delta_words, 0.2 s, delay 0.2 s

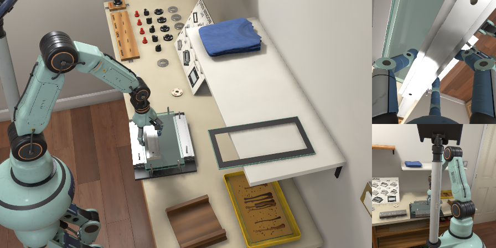R -193 1365 1218, 7 100 1, -99 7 -16, 71, tips 0 -40 149, 37 26 148, -36 26 148. Base. Camera 1491, -2 73 68, 100 3 0

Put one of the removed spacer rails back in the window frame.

R left 48 down 7 away 24 close 15t500521496i496489499m504489499 B500500500
